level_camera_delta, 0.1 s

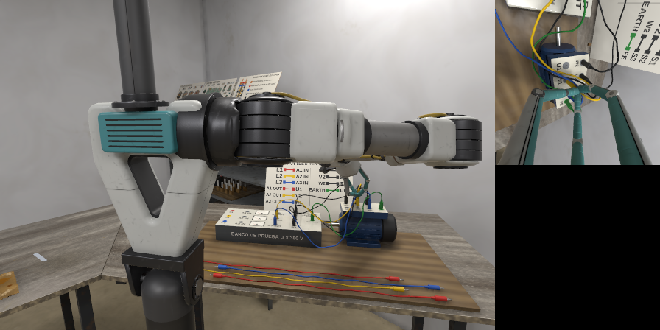R 406 352 1062, 41 79 46, 55 -62 57, 0, tips 0 -2 197, 5 2 201, -4 3 200. Base. Camera 1461, -1 21 98, 100 3 0

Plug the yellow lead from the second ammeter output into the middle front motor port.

R500518495499501500577t500534482i449472463m549472464 B500500500
